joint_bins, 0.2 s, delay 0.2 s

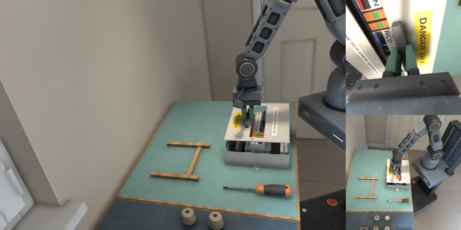R joints 17 19 131 1 29 -78, 379 -98 131, 0 1 -100, 87 -50 0, 13. Torso joints 547. Base. Camera 755 797 703, -10 -87 -49, -97 20 -16

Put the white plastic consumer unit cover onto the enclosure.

128 135 128 128 121 128 0 128 128 128 128
